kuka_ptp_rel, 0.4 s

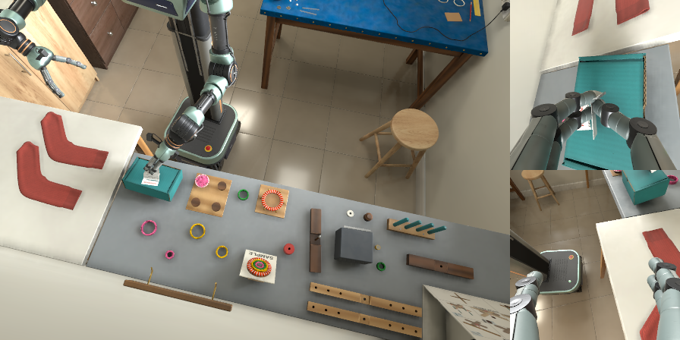R joints -5 53 113 93 -84 20, 393 -262 181, 1 67 -74, 100 -1 0, 126, tips 0 -75 146, 12 74 147, -12 74 146. L joints 9 9 97 39 -69 0, 593 174 112, 55 -47 -69, -82 -16 -55, 0, tips 0 5 145, 12 -7 146, -12 -6 147. Torso joints 825. Base. Camera 858 657 1131, -37 -11 -92, -36 93 3

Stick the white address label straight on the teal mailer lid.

R: PTP_REL {A1 -0.04, A2 0.05, A3 0.01, A4 0.04, A5 0.05, A6 -0.02}
L: PTP_REL {A1 2.21, A2 -0.51, A3 -4.65, A4 0.28, A5 0.08, A6 -0.97}
L: SET_thumb({thumb_x 0.0, thumb_y 2.0, thumb_z 1.3})
L: SET_index({index_x 0.0, index_y -2.5, index_z 1.9})
L: SET_middle({middle_x 0.0, middle_y -1.5, middle_z 0.6})
